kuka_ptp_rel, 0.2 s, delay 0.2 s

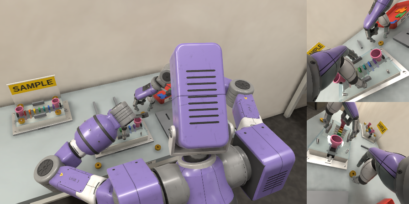R joints 118 32 -84 84 97 -57 -23, 592 -24 45, 0 0 -100, 34 94 0, 22, tips 15 21 124, 15 72 125, 7 44 74, -10 40 66. L joints 96 42 -57 129 42 -102 68, 499 110 69, 1 0 -100, -100 -1 -1, 82, tips 15 1 124, 24 -96 125, 6 -96 125, -10 -43 56. Torso joints 280. Camera -231 289 953, 65 -29 -70, -37 -93 4

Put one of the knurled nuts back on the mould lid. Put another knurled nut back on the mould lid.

L: PTP_REL {A1 -0.34, A2 0.13, A3 -0.12, A4 0.08, A5 -0.34, A6 0.25, A7 0.02}
L: GRIP(67.4)
